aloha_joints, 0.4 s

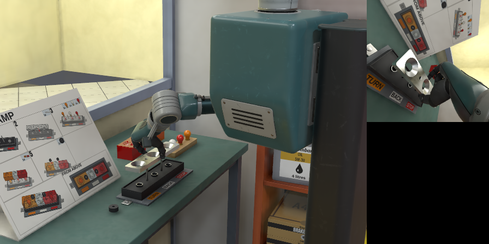R joints 40 42 -63 107 8 -82 34, 554 -192 97, 10 -52 -85, 97 23 -3, 28, tips 15 16 124, 15 74 125, 6 45 63, -10 42 56, -22 42 51. Torso joints 778. Base. Camera -418 795 636, 62 -72 -30, -76 -65 0
[0.706, 0.732, -1.096, 1.860, 0.147, -1.434, 0.597, 0.30, 0.015, 0.016, 0.124, 0.015, 0.074, 0.125, 0.006, 0.045, 0.063, -0.010, 0.042, 0.056, -0.022, 0.042, 0.051, 0.778, 0.000, 0.000, 0.000]

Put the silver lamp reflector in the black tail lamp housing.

[0.682, 0.719, -1.131, 1.803, 0.106, -1.376, 0.635, 0.14, 0.017, 0.035, 0.121, 0.017, 0.056, 0.121, 0.006, 0.045, 0.063, -0.011, 0.042, 0.056, -0.022, 0.042, 0.051, 0.777, 0.000, 0.000, 0.000]
